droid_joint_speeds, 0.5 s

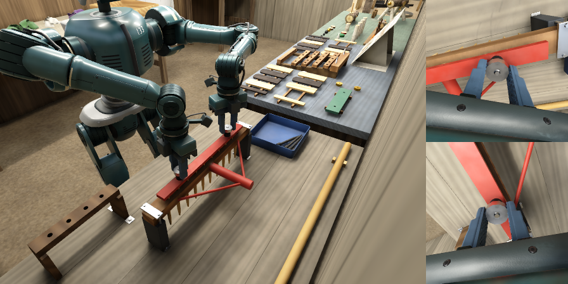R joints 116 22 -127 85 -62 68 145, 517 -127 199, 1 -1 -100, 100 -9 1, 29. L joints 89 31 -87 95 89 -92 -133, 478 110 200, 1 0 -100, 30 96 1, 31. Torso joints 382. Base. Camera 953 -438 702, -56 56 -61, 71 70 -1

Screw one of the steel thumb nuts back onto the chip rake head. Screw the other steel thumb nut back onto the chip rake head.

[0.02, -0.01, -0.02, 0.00, 0.01, 0.00, 0.16, 1.00, 0.00, 0.01, 0.00, 0.00, 0.00, 0.01, -0.71, 1.00, 0.000, 0.000, 0.000, 0.000]
